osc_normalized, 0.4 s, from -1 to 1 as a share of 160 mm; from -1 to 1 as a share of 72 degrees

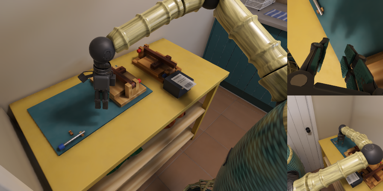R 697 59 125, 2 15 -99, 64 -76 -10, 38. Base. Camera 278 367 670, 40 -58 -71, -80 -60 4

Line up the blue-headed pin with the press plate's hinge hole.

[0.072, 0.581, -0.177, -0.062, -0.021, 0.279, 0.32, 0.000, 0.000, 0.000]
